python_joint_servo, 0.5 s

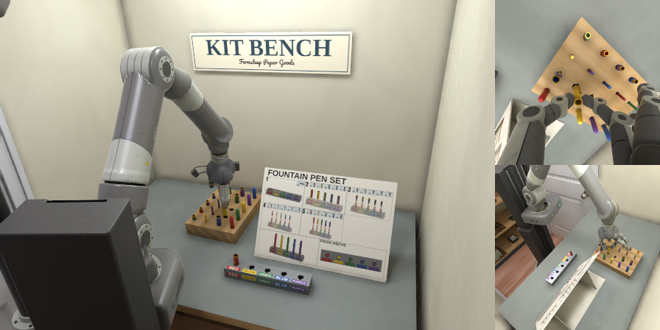R joints 10 33 -7 107 -1 44 -52, 587 -139 121, 7 2 -100, 96 28 8, 10, tips 0 -17 176, 30 110 169, 0 17 177, -30 111 168. Torso joints 798. Base. Camera -603 -364 875, 89 10 -45, 8 -100 -6
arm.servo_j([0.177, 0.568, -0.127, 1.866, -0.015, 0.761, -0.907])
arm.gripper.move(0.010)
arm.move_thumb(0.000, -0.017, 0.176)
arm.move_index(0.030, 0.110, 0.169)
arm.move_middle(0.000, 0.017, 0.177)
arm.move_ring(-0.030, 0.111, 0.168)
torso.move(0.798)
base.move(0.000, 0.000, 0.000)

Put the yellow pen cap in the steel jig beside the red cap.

arm.servo_j([0.406, 0.364, -0.005, 2.021, -0.121, 0.857, -1.563])
arm.gripper.move(0.000)
arm.move_thumb(0.000, -0.008, 0.172)
arm.move_index(0.030, 0.101, 0.174)
arm.move_middle(0.000, 0.003, 0.172)
arm.move_ring(-0.030, 0.104, 0.172)
